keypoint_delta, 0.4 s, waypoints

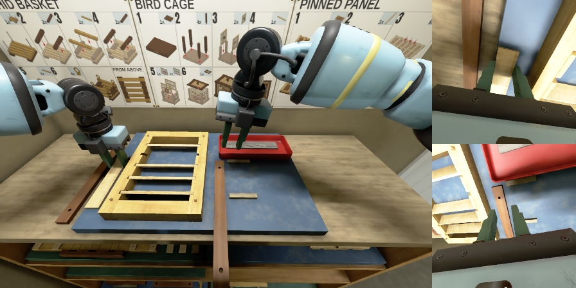R 40 256 313, -17 98 0, 98 17 0, 28. L -296 348 330, 0 100 0, 100 0 -1, 33. Base. Head -1 40. Camera 385, 0 64 77, 100 0 0

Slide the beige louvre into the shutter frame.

R486496499484494500483500500 L498467505516494499536503499 B500500500
